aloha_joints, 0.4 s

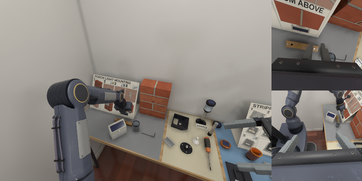R joints -31 -13 -32 101 29 92 89, 304 -172 443, -1 83 -55, 100 2 0, 110. L joints 7 35 -4 91 -9 28 2, 590 277 124, 40 -13 -91, 12 -97 19, 22. Torso joints 517. Base. Camera 55 29 746, 76 27 -59, 33 -94 0
[0.129, 0.614, -0.068, 1.594, -0.163, 0.492, 0.041, 0.20, -0.540, -0.235, -0.563, 1.755, 0.512, 1.601, 1.556, 1.00, 0.517, 0.000, 0.000, 0.000]

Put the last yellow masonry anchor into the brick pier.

[0.128, 0.742, -0.119, 1.380, -0.236, 0.821, -0.030, 0.20, -0.540, -0.235, -0.563, 1.755, 0.513, 1.601, 1.556, 1.00, 0.517, 0.000, 0.000, 0.000]
